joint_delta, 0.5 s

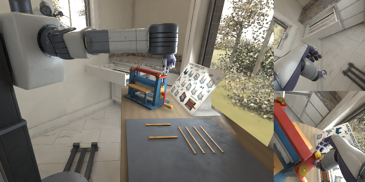R joints 108 76 -109 93 87 -53 12, 584 -451 1058, 0 0 -100, 99 12 0, 36, tips 15 21 124, 24 72 125, 6 72 126, -10 41 64, -21 39 59. L joints 93 73 -57 119 77 -100 51, 471 350 1219, 0 0 -100, -98 -20 0, 42, tips 15 -18 125, 21 -75 125, 4 -76 125, -12 -76 122, -27 -78 109. Torso joints 729. Base. Camera -301 -707 1258, 83 43 -35, 47 -88 4

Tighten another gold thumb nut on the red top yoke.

R583478513480557412458499t500500500i500499500m500500500r500500501l500500499 L500499500499500500500501t500501500i500501501r500500500 B500500500
